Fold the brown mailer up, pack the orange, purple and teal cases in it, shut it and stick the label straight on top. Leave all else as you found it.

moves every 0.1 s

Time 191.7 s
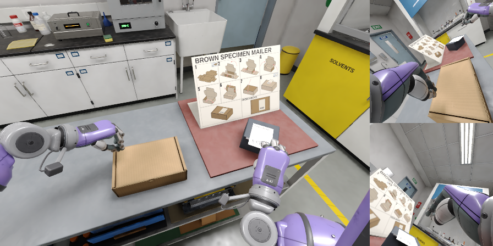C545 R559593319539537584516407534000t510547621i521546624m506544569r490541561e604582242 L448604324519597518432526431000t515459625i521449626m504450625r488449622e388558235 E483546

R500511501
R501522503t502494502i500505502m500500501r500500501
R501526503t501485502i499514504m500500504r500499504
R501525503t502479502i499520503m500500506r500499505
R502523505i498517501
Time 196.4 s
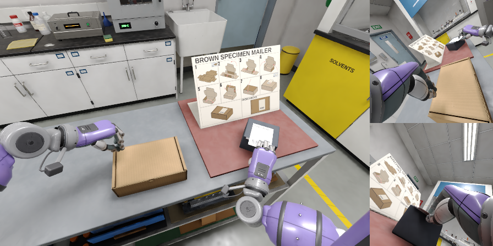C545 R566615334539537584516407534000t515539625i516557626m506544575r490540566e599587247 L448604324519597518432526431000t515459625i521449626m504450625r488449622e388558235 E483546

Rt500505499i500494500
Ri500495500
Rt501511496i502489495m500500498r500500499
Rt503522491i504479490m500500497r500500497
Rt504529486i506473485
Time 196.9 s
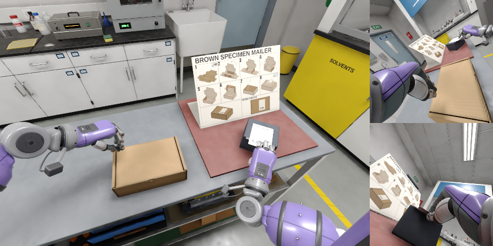C545 R566615334540537584516407534000t515543624i516555626m506544572r490540564e599587247 L448604324519597518432526431000t515459625i521449626m504450625r488449622e388558235 E483546

Rm500500497r500500497
Ri505472485m500500497r500500497
Rt503525488m500500497
Ri505473486m500500497r500500497
Rm500500497r500501497
Ri505473486m500500497
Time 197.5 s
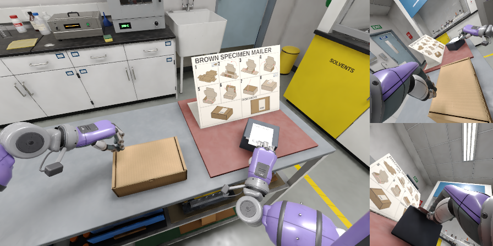C545 R566615334540537584516407533000t515544624i517554625m506544567r490541558e599587247 L448604324519597518432526431000t515459625i521449626m504450625r488449622e388558235 E483546

hold
Rm500500497r500501498
hold
hold
Rm500501498r500501499
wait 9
R497500495
R495498490
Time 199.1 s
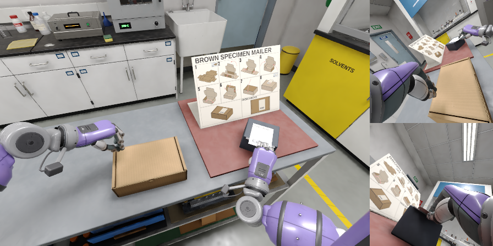C545 R566615334540537584516407533000t515544624i516554625m506545563r490543556e599587247 L448604324519597518432526431000t515459625i521449626m504450625r488449622e388558235 E483546

R493495485
R493491484
R493485486t503523489i506472485
R493478486
R492470484
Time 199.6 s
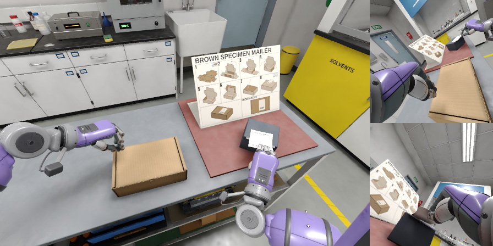C545 R562608326539538584516407534000t515545623i516554625m506545562r490543556e601586243 L448604324519597518432526431000t515459625i521449626m504450625r488449622e388558235 E483546

R491465481e509491498
R493467485
R495473489
R498486495
R499495499
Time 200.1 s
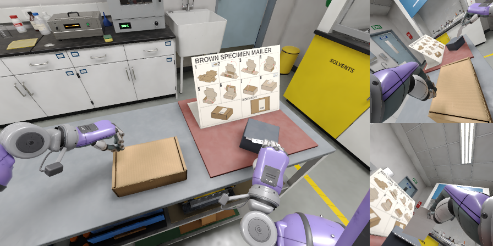C545 R559594319539538584516407534000t515545623i516554625m506545562r490543556e604582242 L448604324519597518432526431000t515459625i521449626m504450625r488449622e388558235 E483546

hold
hold
hold
hold
hold
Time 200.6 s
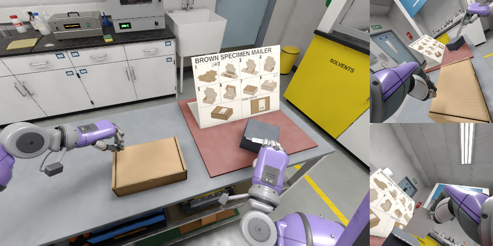C545 R559594319539537584516407534000t515545623i516554625m506545562r490543556e604582242 L448604324519597518432526431000t515459625i521449626m504450625r488449622e388558235 E483546

hold
hold
hold
hold
hold
hold
hold
Rt505522489
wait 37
Rt505522490i506472484
hold
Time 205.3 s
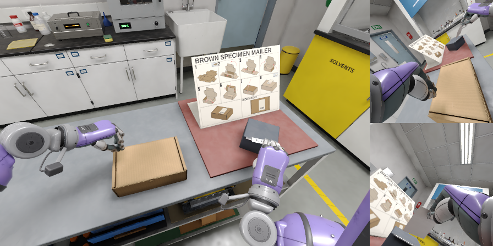C545 R559594319539537584516407534000t515545623i516553625m506545562r490543556e604582243 L448604324519597518432526431000t515459625i521449626m504450625r488449622e388558235 E483546

hold
hold
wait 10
R481499496501495501500
R461498492502491501500
R452498491503489501500
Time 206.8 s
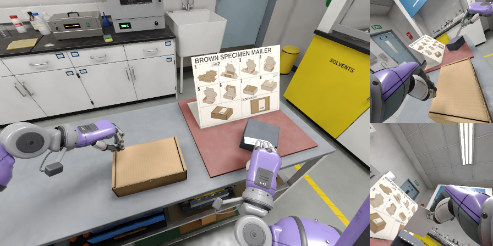C545 R550593318534537587515407534000t515544624i516553625m506545562r490543556e600586242 L448604324518597518432526431000t515459625i521449626m504450625r488449622e388558235 E483546

R452498492503489501500e479518502
R451498493503488501500e479517504
R452499493502488501500e478515503
R454501495502488502500e478514503
R453502497503488502500e477514505
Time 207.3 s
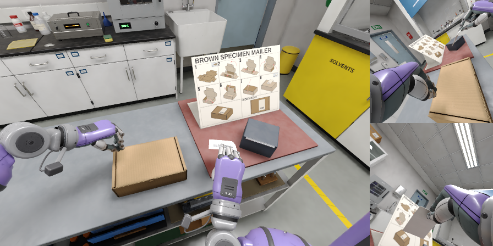C545 R524592314514533593510406532000t515544624i516553625m506545562r490543556e588595243 L448604324518597519432526431000t515459625i521449626m504450625r488449622e388558235 E483546

R454504499503488501500e477513508
R454505501502488502500e476511510
R453507503502488502500e475510511
R453508505502488502500e474508512
R453509506502488501500e474507514
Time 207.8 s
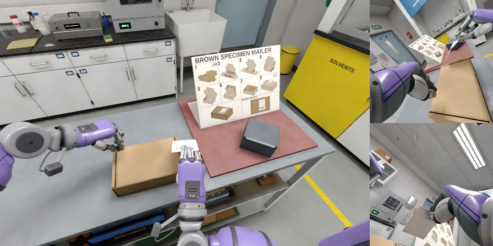C545 R498595315493528596507404529000t515544624i516553625m506545562r490543556e574601248 L448604324518597518432526431000t515459625i521449626m504450625r488449622e388558235 E483546

R454509506502488501500e474506514
R455510506502488502500e474505514
R457509506502489502500e474503515
R472505504501493501500
hold
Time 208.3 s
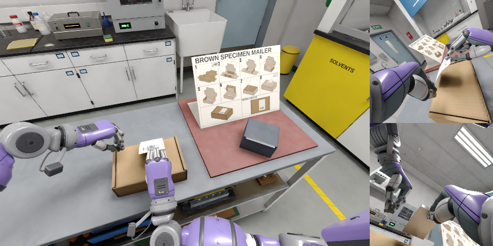C545 R476599318475524594504403526000t515544624i516553625m506545562r490543556e561603255 L448604324519597518432526431000t515459625i521449626m504450625r488449622e388558235 E483546

hold
hold
hold
hold
hold
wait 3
